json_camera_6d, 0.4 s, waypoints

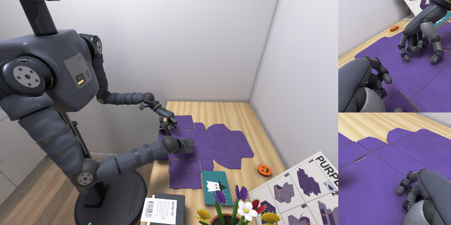R 69 187 861, -12 47 87, 93 -24 26, 42, tips 17 8 117, 15 86 118, 6 44 74, -10 40 66, -21 39 59. L 0 99 938, 21 95 23, -87 7 50, 28, tips 16 -17 107, 16 -76 107, 6 -44 74, -10 -40 66, -21 -39 60. Base. Camera 660, -4 -82 -57
{"right": {"position": [0.069, 0.187, 0.861], "rotation": [-0.335, -0.849, 0.409, 0.934, -0.242, 0.262], "gripper": 0.042, "thumb": [0.017, 0.008, 0.117], "index": [0.015, 0.086, 0.118], "middle": [0.006, 0.044, 0.074], "ring": [-0.010, 0.040, 0.066], "little": [-0.021, 0.039, 0.059]}, "left": {"position": [0.000, 0.099, 0.938], "rotation": [-0.455, 0.304, -0.837, -0.866, 0.065, 0.495], "gripper": 0.028, "thumb": [0.016, -0.017, 0.107], "index": [0.016, -0.076, 0.107], "middle": [0.006, -0.044, 0.074], "ring": [-0.010, -0.040, 0.066], "little": [-0.021, -0.039, 0.060]}, "base": [0.000, 0.000, 0.000]}

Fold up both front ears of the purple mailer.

{"right": {"position": [0.069, 0.195, 0.867], "rotation": [-0.340, -0.846, 0.412, 0.933, -0.250, 0.258], "gripper": 0.040, "thumb": [0.009, 0.010, 0.117], "index": [0.015, 0.084, 0.118], "middle": [0.006, 0.044, 0.074], "ring": [-0.010, 0.041, 0.066], "little": [-0.021, 0.039, 0.059]}, "left": {"position": [0.004, 0.133, 0.942], "rotation": [-0.378, 0.250, -0.891, -0.906, 0.101, 0.412], "gripper": 0.028, "thumb": [0.016, -0.017, 0.106], "index": [0.016, -0.076, 0.107], "middle": [0.006, -0.043, 0.075], "ring": [-0.010, -0.040, 0.066], "little": [-0.021, -0.039, 0.060]}, "base": [0.000, 0.000, 0.000]}
